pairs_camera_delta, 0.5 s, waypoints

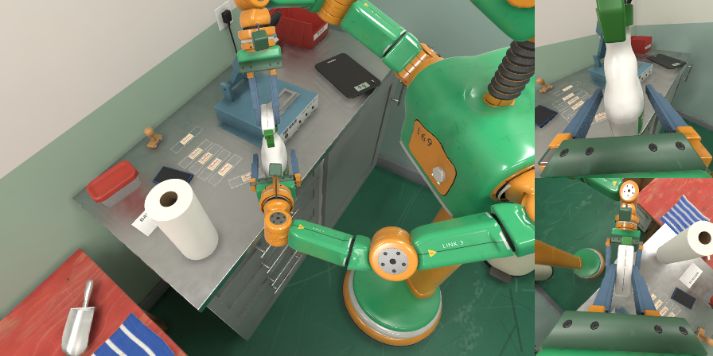R 1 -124 647, 13 90 42, -99 11 6, 26. L 17 -51 759, -1 -64 77, 99 -11 -8, 80. Camera 746, -12 -58 -81

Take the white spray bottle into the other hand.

R: position x=+1 y=-2 z=-3 rotation rx=+0.0 ry=-0.1 rz=+0.0 grip=-26 | L: position x=-1 y=-3 z=+5 rotation rx=-0.1 ry=-0.1 rz=-0.1 grip=-40
